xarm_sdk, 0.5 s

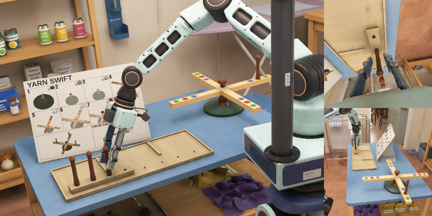R 328 539 901, -12 42 -90, -96 -28 -1, 42. Camera -1073 648 1677, 89 -19 -40, -25 -96 -9
arm.set_servo_cartesian([327.6, 538.6, 901.0, -179.6, 25.9, -73.6])
arm.set_gripper_position(257)

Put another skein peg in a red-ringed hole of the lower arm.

arm.set_servo_cartesian([327.7, 538.6, 900.8, -179.5, 25.9, -73.5])
arm.set_gripper_position(11)
